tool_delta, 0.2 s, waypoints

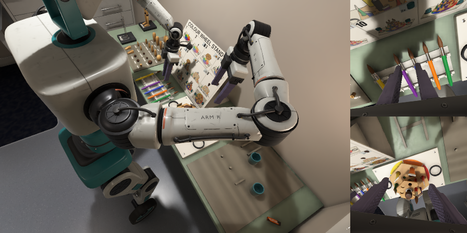R 178 550 517, -26 97 0, -1 0 -100, 90. L -37 714 780, -20 98 -7, 29 -1 -96, 30. Base. Camera 787, 2 82 58, 100 -2 0

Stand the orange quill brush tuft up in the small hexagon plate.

R500500500 L499480507496500479500 B500500500
